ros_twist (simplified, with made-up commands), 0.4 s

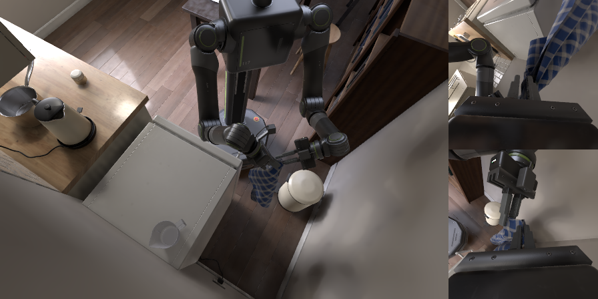R 606 -92 319, 34 63 -70, 90 1 44, 4. L 583 -58 275, -12 -88 -47, 91 10 -41, 15. Camera 836 -354 1103, -38 11 -92, 25 97 1

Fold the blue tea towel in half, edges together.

right_twist: {linear: {x: 0.000, y: 0.000, z: 0.000}, angular: {x: 0.00, y: 0.00, z: 0.00}}
right_gripper: {position: 0.003}
left_twist: {linear: {x: 0.000, y: 0.000, z: 0.000}, angular: {x: 0.00, y: 0.00, z: 0.00}}
left_gripper: {position: 0.015}
